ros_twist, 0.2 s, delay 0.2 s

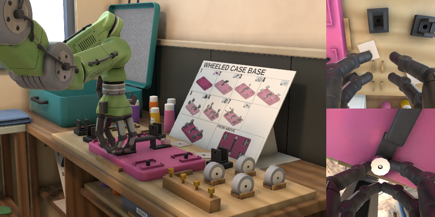R 370 21 65, 0 0 -100, 40 -92 0, 20, tips 17 -18 147, 18 18 147, -18 6 142, -18 -5 142. L 490 290 135, 0 0 -100, -1 100 0, 24, tips 19 20 146, 18 -20 147, -18 -20 147, -18 20 147. Base. Camera -167 -1060 404, 53 83 -19, 84 -54 0

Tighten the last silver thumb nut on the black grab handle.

right_twist: {linear: {x: -0.002, y: 0.002, z: 0.000}, angular: {x: 0.00, y: 0.01, z: -0.16}}
right_gripper: {position: 0.006}
right_thumb: {thumb_x: 0.000, thumb_y: 0.000, thumb_z: 0.000}
right_index: {index_x: 0.000, index_y: 0.002, index_z: 0.005}
right_middle: {middle_x: 0.000, middle_y: 0.005, middle_z: 0.003}
right_ring: {ring_x: 0.000, ring_y: -0.005, ring_z: 0.005}
left_twist: {linear: {x: 0.000, y: 0.000, z: 0.000}, angular: {x: 0.00, y: 0.00, z: 0.00}}
left_gripper: {position: 0.025}
left_thumb: {thumb_x: 0.000, thumb_y: 0.000, thumb_z: 0.000}
left_index: {index_x: 0.000, index_y: 0.000, index_z: 0.000}
left_middle: {middle_x: 0.000, middle_y: 0.000, middle_z: 0.000}
left_ring: {ring_x: 0.000, ring_y: 0.000, ring_z: 0.000}
cmd_vel: {linear: {x: 0.000, y: 0.000}, angular: {z: 0.00}}
